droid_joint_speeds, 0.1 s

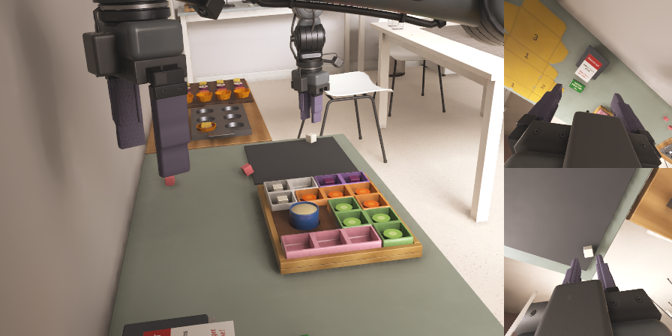R joints -41 60 -61 76 15 -9 56, -138 -484 80, 0 0 -100, 29 -96 0, 31. L joints -1 13 -24 114 25 -108 13, 394 186 337, 5 4 -100, 22 -98 -3, 94. Torso joints 753. Base. Camera 462 658 517, -32 -86 -41, -93 37 -7

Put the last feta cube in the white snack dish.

[0.05, -0.07, -0.01, -0.12, -0.02, 0.06, -0.06, 0.67, 0.00, 0.00, 0.00, 0.00, 0.00, 0.00, 0.00, 0.00, 0.000, 0.000, 0.000, 0.00]
